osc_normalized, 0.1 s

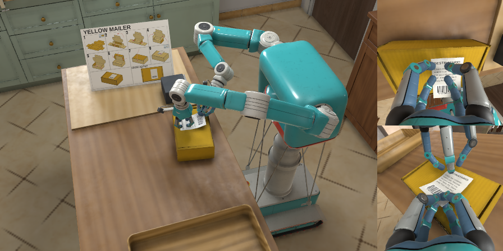R 467 8 106, 64 59 -49, 8 -69 -72, 0, tips 0 -5 122, 6 0 122, 0 6 121, -6 0 122. L 555 42 114, -7 -15 -99, 61 -79 7, 27, tips 0 20 123, 21 0 123, 0 -20 123, -21 0 123. Base. Camera 792 1161 1329, -15 -66 -73, -97 24 -2

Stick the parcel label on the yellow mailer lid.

[0.000, 0.000, 0.000, 0.000, 0.000, 0.000, 1.00, 0.000, 0.000, 0.000, 0.000, 0.000, 0.000, 0.000, 0.000, 0.000, 0.000, 0.000, 0.000, -0.009, -0.032, -0.018, 0.072, -0.008, 0.001, 0.57, 0.000, 0.000, 0.000, 0.000, 0.000, 0.000, 0.000, 0.000, 0.000, 0.000, 0.000, 0.000, 0.000, 0.000, 0.000]
